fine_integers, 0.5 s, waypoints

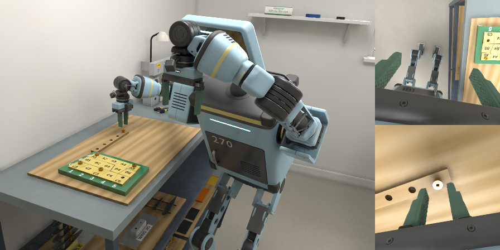R 124 -630 914, 0 1 -100, -99 -14 0, 31. L 430 -35 1225, 1 0 -100, 0 -100 0, 110. Base. Camera 1132 492 1513, -76 -54 -37, -60 80 6
12422,-63046,91443,-23648,20590,32,3092,43044,-3457,122544,-31401,25,-95,11000,0,0,0

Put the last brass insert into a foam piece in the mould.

12421,-63054,89276,-23653,20596,33,2792,43053,-3459,122540,-31402,24,-93,11000,-2,21,0
